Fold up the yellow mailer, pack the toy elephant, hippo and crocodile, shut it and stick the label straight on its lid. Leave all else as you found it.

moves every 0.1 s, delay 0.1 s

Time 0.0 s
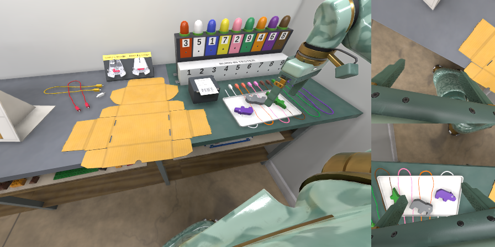C551 R579570333500600501412501453110e629541285 L373557281500600500588500547110e377518210 E473551

hold
R500496499 L500496499
R500489499e499496500 L501488498e502487497
R500481499501500501500e499490501 L501479498501500500500e505478497
R500478498e499487501 L502475498e505477498
R500481498e499486501 L501480499e505481500
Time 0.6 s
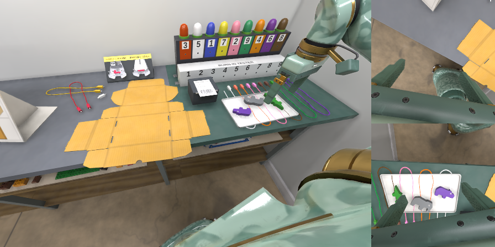C551 R578568334500600502412501453110e628543288 L372554282500600500588500547110e377517212 E473551

R500484500e500484501 L499485500e504482500
R500486500e499483500 L499487500e504484500
R499485500e500483500 L500485500e504484501
R499485500500499500500e499483500 L500485500e504484501
R499489501499499500500e499483500 L500490501e504486501
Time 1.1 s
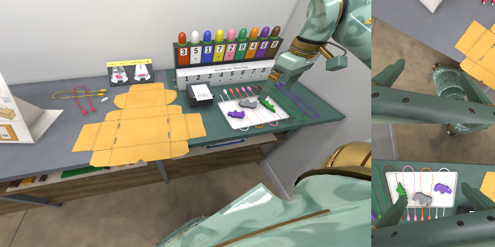C551 R576568338500600501412501453110e626543292 L370554286500600500588500547110e377516216 E473551

Re500490500 L500496501499500500500e502492502
R500500500
hold
L500499500
hold
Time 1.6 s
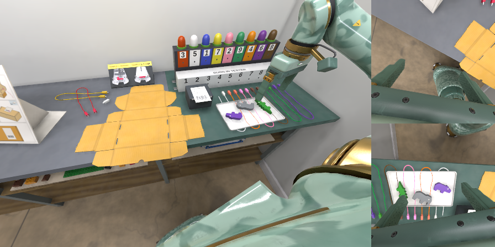C551 R575570340500600500412500453110e625543294 L369557288500600499588500547110e378516218 E473551

hold
R500500500
R499500501501498500500
R497500502501495500500
R496501502501493500500
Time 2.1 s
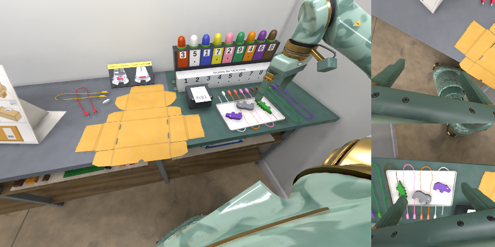C551 R575571341500600501413501451110e625543294 L369557288500600499588500547110e378516218 E473551

R495502503502492501500
R494502505503490501500
R492502505503487501500
R490503506503485502500
R488504507504484503500
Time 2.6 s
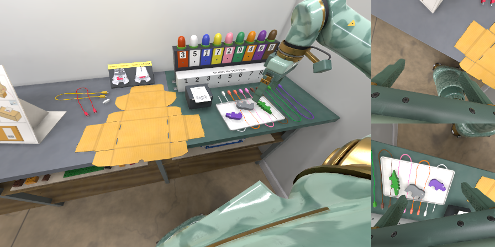C551 R571572343499600505425502434110e624541295 L369557288500600499588500547110e378516218 E473551

R486504507505483503500
R484504507505482503500
R481505507506480504500
R479506506506478505500
R477506506506478505500
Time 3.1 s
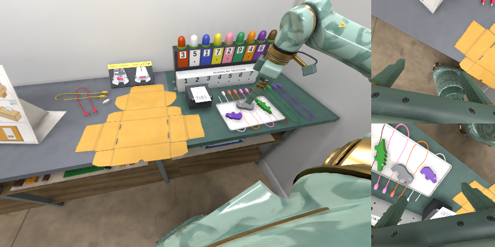C551 R562575347490599512452505413110e623538296 L369557288500600499588500547110e378516218 E473551

R475506506508477506500e498491502
R473506504508476507500e499493502
R471506503509476508500e499493502
R470506502509477509500e498495502
R469504501510477510500
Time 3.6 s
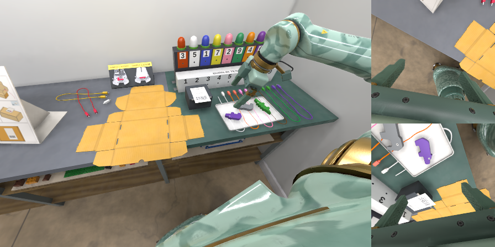C551 R547580350472594517493515401110e622535299 L369558289500600499588500547110e378517219 E473551

R469504500511478511500
R469502500512479513500
R470500499513481514500
R472497499513484514500
R474495498512488516500
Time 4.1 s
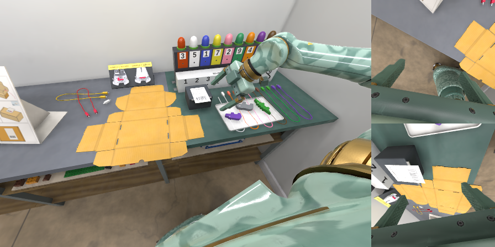C551 R530582350445582519525538411110e621534300 L369558289500600499588500547110e378517219 E473551

R477493499509493518500e504512495
R483491500503501520500e505522491
R489490501493510520500
R495491502483516520500
R499493502476519519500e503535488
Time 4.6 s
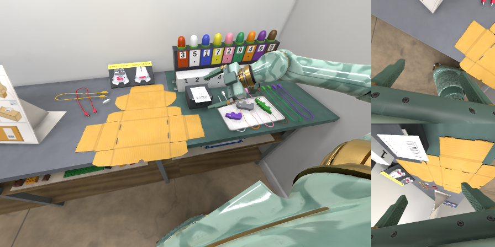C551 R520577350422558523509546412110e623541296 L369557288500600499588500547110e378517218 E473551

R501494502471520519500e501542488
R498493502466521521500e499529492
R500494504464521521500e501513493
R502493506464521521500e501510493
R503491508464521521500e501507494
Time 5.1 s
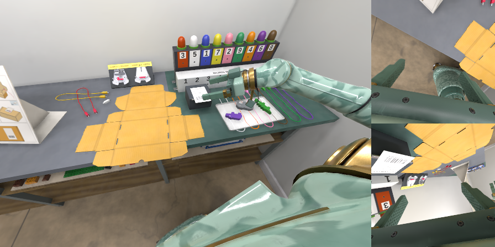C551 R521574352413542526465484408110e624554291 L369557288500600499588500547110e378517218 E473551

R504488512467521520500
R505486516471520519500e506465503
R506483518475520517500
R505479521478522516500
R507477522481523512500
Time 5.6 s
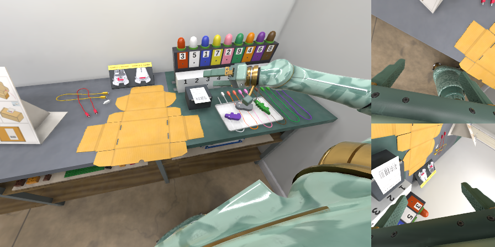C551 R522568360412528538454429446110e626548291 L368560290500600499588500547110e377519219 E473551

R510480520484523506500
R514481517487523499500
R518481510490520489500e503496493 Le500501499
R524488504488518480500e504524493 Le497510500
R529497497483515472500e502546494 Le496513500
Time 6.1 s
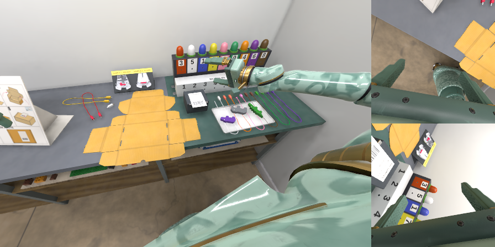C551 R526567375425522563453416474110e623539297 L367569293500600499588500547110e376522223 E473551

R531501481477509467500e498559498 Le497510501
R531507463474501464500 Le497511502
R529512455474494464500
R527518460477490468500
R526520477484493476500
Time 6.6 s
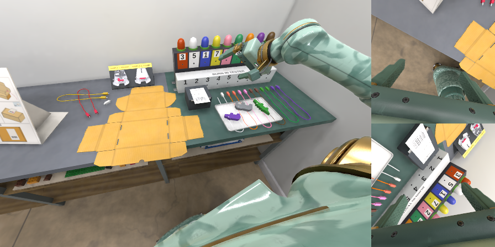C551 R545563367457566561417445502110e625549292 L368560289500600499588500547110e377519219 E473551

R525520485486494480500e494515511
R524517483487493482500e493520510 Le500501500
R522513481487491484500
R520508479487489485500
R519507479488488487500e493509508
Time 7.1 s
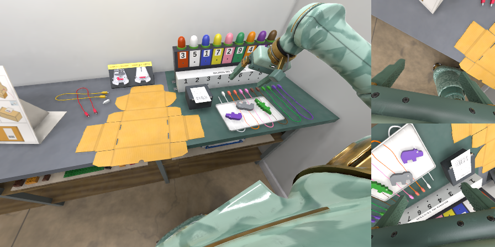C551 R559570357478590538403477498110e623550294 L369558289500600499588500547110e377517218 E473551

R516506482489488488500
R513505484490487490500
R514502483490487490500e498500504
R513500485491488492500
R511500489493488494500
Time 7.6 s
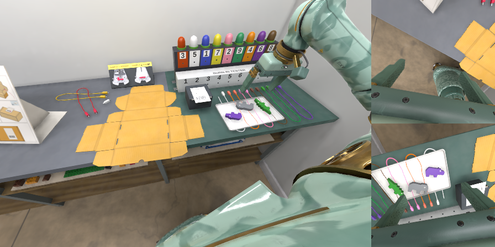C551 R567572347491598516403495477110e622552296 L369557289500600499588500547110e377517219 E473551

R510499489493489494500e499498502
R509498490494490495500
R507498493496491496500e500496501
R506499494496492497500e515417478
R505498495497494498500e500495501
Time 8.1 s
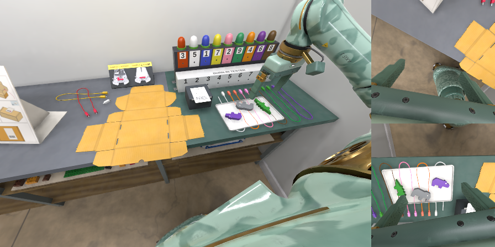C551 R572572343498600505409501459110e622550297 L369558289500600499588500547110e377517219 E473551

R506498494496493498500e501494500
R504499497498495499500e501497499
R502499499499498499500e501499499
Re513420478
R500500499e513420478
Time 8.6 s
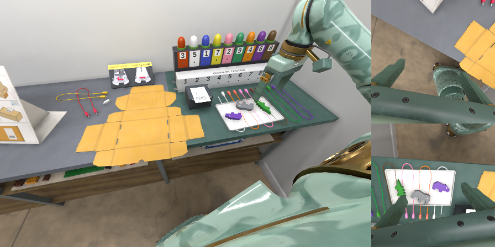C551 R574571341501600501412501452110e622549297 L369558289500600499588500547110e377517219 E473551

Re513420478
Re513420478
Re513420478
Re513420478
Re513420478
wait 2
B500501499
B503507492
B508518478
B515531463
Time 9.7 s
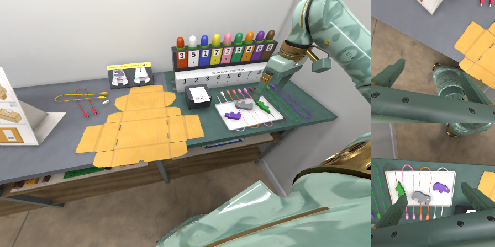C551 R574572341501600501412501452110e621549298 L369557289500600499588501547110e378518218 E473551

B520540451
B523547443
B524549440
B524548441
B521542448
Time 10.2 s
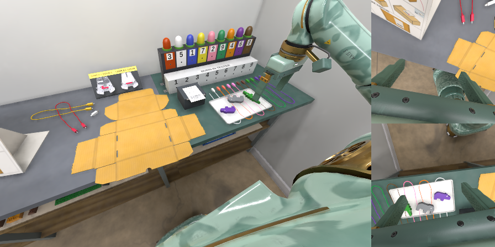C551 R574571341501600501412501452110e623549300 L369558289500600499588500547110e380518216 E473551

B516534457
B511523472
B505510488
hold
hold
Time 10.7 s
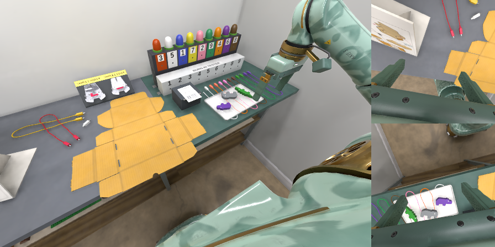C551 R574571341501600501412501452110e622549297 L369558289500600499588500547110e378517219 E473551

hold
hold
E501500
E516502
E544506
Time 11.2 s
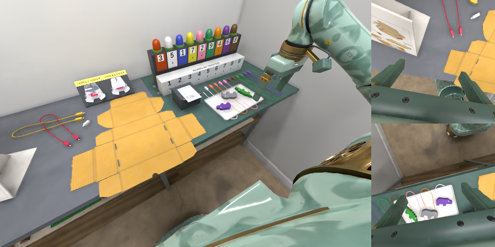C551 R575571341501600501412501452110e622549296 L369558289500600499588500547110e377517219 E473551

E574510
E591512
E587511
E562508
hold
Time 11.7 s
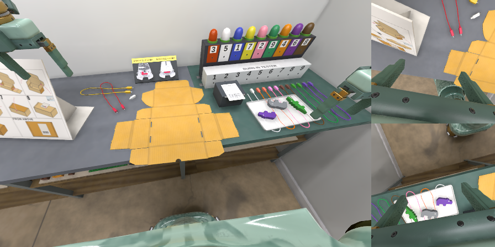C554 R614570302501600500400501492110e639547242 L405557339500600499600500507110e384516272 E497554

hold
hold
hold
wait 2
R493503503500500500470 L504506497500500500470
R486507508e500493507 L510514494500500499500
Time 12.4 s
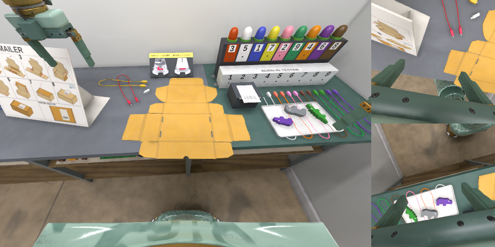C554 R617570297501600500400501497110e640547236 L411556343500600499600500502110e386516277 E500554

R480510511500500501500e500492509 L514522492
R476513513e498501516 L518528490500500498500
R470516517501500502500e494514525 L523535487500500498500
R464519521e491519531 L526540486500500498500
R461521522500499502500e488518534 L528542485500501497500
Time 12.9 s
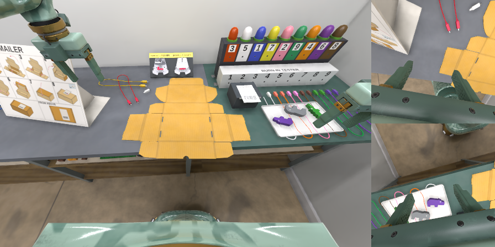C554 R606577303499600500400499498080e638548244 L419570339502600499600498502080e384522276 E500554

R461521522500500502500 L528542485500501497500
R460521522500500502500 L528541485500500497500
R460523521501500502500e481520531 L527541485501500497500
R461523521501501503500e479519528 L523535487501500497500
R462522520e475523528 L520528488500500498500
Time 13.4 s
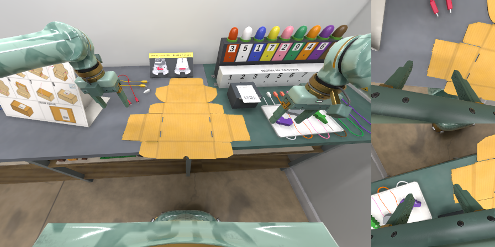C554 R585589315496600500400496498080e629558262 L435593331506600500600494501080e383533278 E500554

R463521520500500502500 L515522491
R464521519500500502500 L511516494500500499500
R470517516501501502500 L505507497
R476514513501501502500 L501502498
R481511510
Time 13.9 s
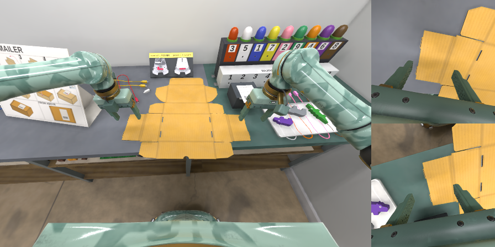C554 R566600326493600500400493499080e616568276 L442604327508600500600492501080e385538279 E500554

R486509507500500501500e485512506
R492505504
hold
hold
hold
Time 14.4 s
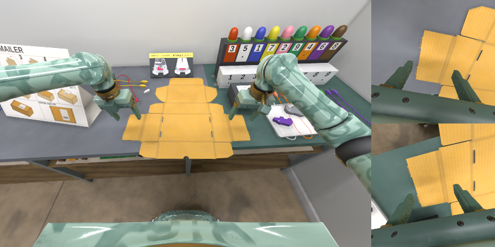C554 R560604329492600500400492499080e609573279 L442604327508600500600492501080e384538280 E500554

hold
hold
R500499499
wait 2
R502505499 L500506500
R503512498 L500513500
R504518498 L500520499
R505521498 L500523499500501500500
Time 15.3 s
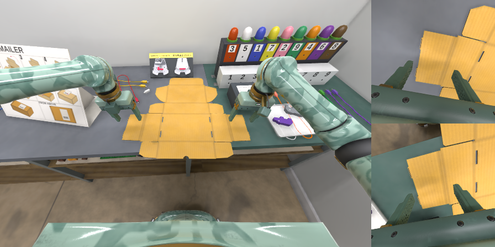C554 R560607329492600500400492499080e609575278 L442607328508600500600492501080e385539280 E500554

R505519498 L500521499
R503514498 L500515500
R501510499 L500511500
R500508499500501500500e497509496 L500509499
R501507500 L500508499
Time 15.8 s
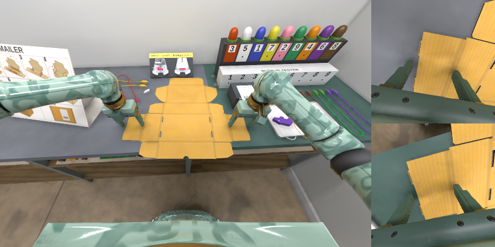C554 R562616328492600499400492499080e609580274 L442617328508600500600492500080e386544280 E500554

R500507500500500500500 L500509499
R500508499 L500509499
L500509499
hold
hold
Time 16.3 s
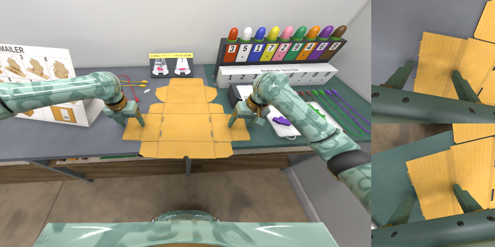C554 R562617329493600501400493500079e608582274 L442618328506600500600494500080e386545282 E500554

R497503499 L503504499
R494499499 L506500498
R491498499 L508499498
R491498499 L508499499
R495497499 L506498499
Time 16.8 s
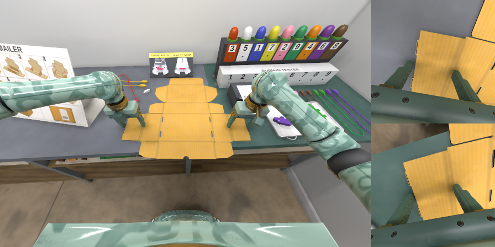C554 R560616328493600500400493500080e608581274 L444617327507600500600493500080e387544281 E500554

R497495500 L504496499
R496493500 L504493499
R495492499 L505491499
R494489498 L506488500
R493486499 L508486500500500498500
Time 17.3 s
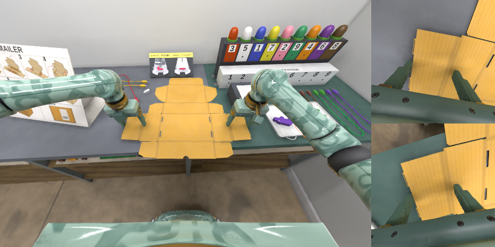C554 R560614328493600500400493500081e608579275 L444615327507600500600493501081e387543282 E500554

R491484499500499503500 L511483499500500497500
R488482499500499504500e498494506 L513482499500500496500
R485482499500500505500 L516482499500500495500
R482484499500500506500 L517484499500501494500
R481488499499499505500 L519487499500501495500
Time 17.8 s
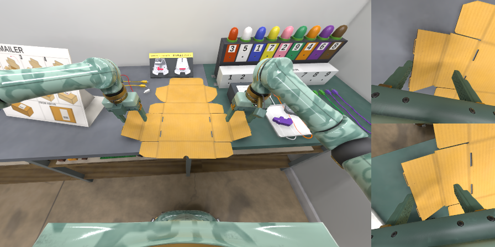C554 R556605329491600501400491500081e608575279 L448607328509600500600491501082e388540283 E500554

R482492499 L519491499
R481495499500499502500 L520495499500500498500
R482498499500499501500 L519499499500500499500
R490503499499499499500 L510503499500500500500
R501506499499500498500 L499507499499501502500
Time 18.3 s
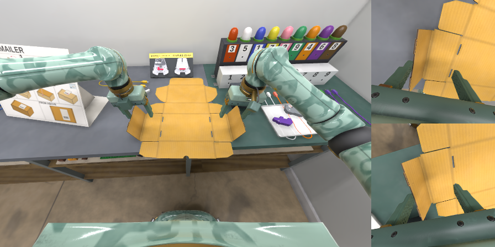C554 R548600329489599501401489500081e605570285 L456601328510599501599490501081e392536287 E500554

R513508499500500497500e505504494 L486509499499501503500
R521508500500500496500e508503492 L480508500500500503500
R515501504500500497500e504498498 L485504505500500502500
R505492509500500498500e497493506 L494499512500500501500
R499487516500500498500 L500497521500500501500
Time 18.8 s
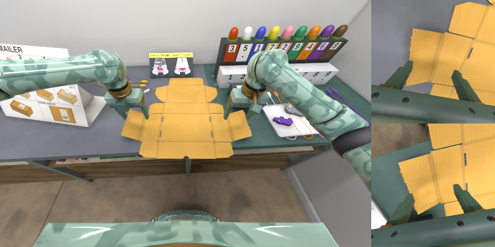C554 R554602329497600500400497500080e607569284 L450603328503600500600497500080e391536286 E500554

R498486522500500498500 L501497527500500501500
R498489529e486483517 L501497532501500502500
R498493534500500499500e481487517 L501498535501500502500
R499496533e478495515 L501502532
R499499528 L501506527
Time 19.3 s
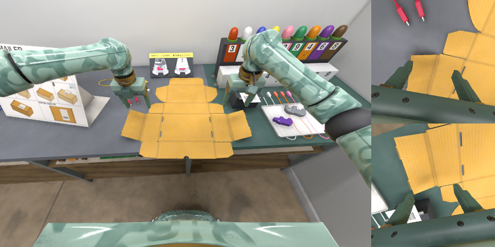C554 R553596343500600499400500500080e599562292 L450602344501600500600499500080e400537292 E500554

R499500521 L501506520
R500500514 L501504513
R500499507 L501502506
hold
hold
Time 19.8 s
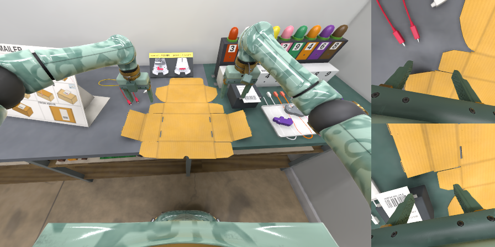C554 R553596353500600499400500500080e591562296 L450605353500600500600500500080e407539296 E500554

R500500499501500500460 L500500499500500500460
R500500499500500500460 L500500499500500500460
R500500499500500500460 L500500499500500500460
R500499499500500500461 L500499500500500500466
hold
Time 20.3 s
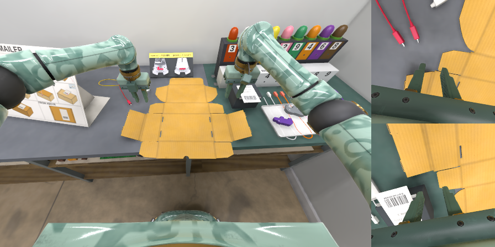C554 R553596353500600500400500500038e591562296 L450605353500600500600500500032e407539296 E500554

L500499499
R500500500
hold
hold
hold
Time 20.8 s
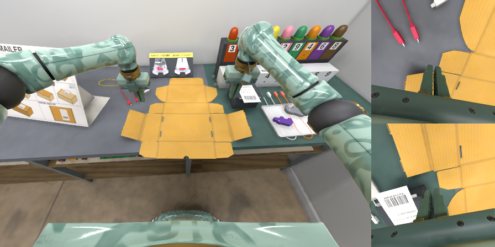C554 R553596353500600500400500500006e591562296 L450605353500600500600500500005e407539296 E500554

hold
hold
L500499500
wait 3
R501505499 L500504499
R501513499 L500509499
R501521500 L501513499
R501526500 L501516500
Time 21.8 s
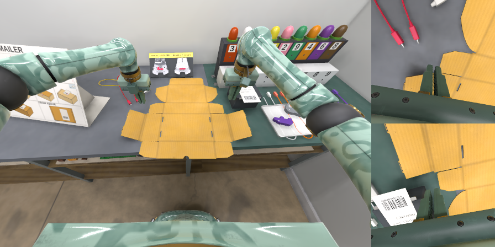C554 R553600353500600500400500500006e591563295 L450607353500600500600500500005e407540296 E500554

R501528499e494521493 L500518500
R501528499 L500517499
R500524500 L500514499
R500519500 L500511499
R499513499 L501508499
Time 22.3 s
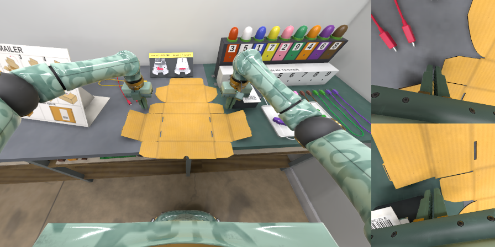C554 R554614353500600499400500500006e588573292 L450616353500600500600500500005e408545296 E500554

R498509499 L502506500
R495504500 L505503500
R494501499 L506500499
R496497499 L505498499500500501500
R498494500500500499500 L503495499
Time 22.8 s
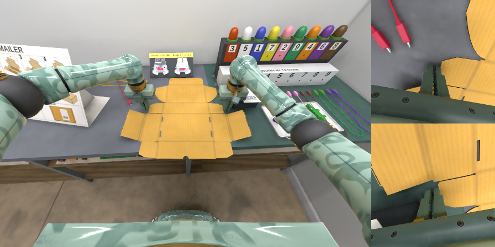C554 R552617353501600500400501500005e587575292 L452618353499600500600501500004e410547297 E500554

R498491500500500498500 L503491500500500502500
R496489499501500498500 L503488499500500502500
R495486499500499497500 L506485499500500503500
R493483499500499496500 L508483499500500504500
R489481499500500495500 L511481499500500505500
